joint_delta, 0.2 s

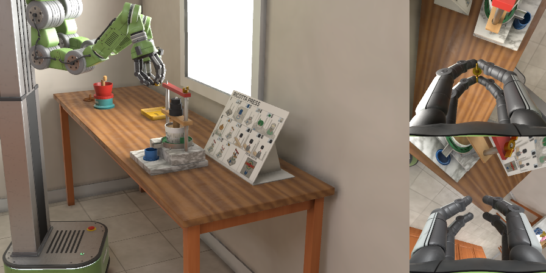R joints 27 -5 80 60 116 152 106, 514 -417 1132, 30 -16 -94, 91 -26 33, 18, tips 18 -17 147, 18 17 146, -18 17 147, -18 -17 146. L joints -32 -6 77 51 51 -138 125, 503 -56 1054, 21 -10 -97, -74 -67 -9, 0, tips 18 5 146, 18 -8 146, -18 -7 146, -18 6 146. Torso joints 772. Base. Camera 641 -2425 1540, 3 95 -30, 100 -3 0

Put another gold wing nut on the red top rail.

R501500501500500501499501t500500500i500500500m500500500r500501500 L466658514296545442647500t500479488i500530482m500530481r500469480 B500500500
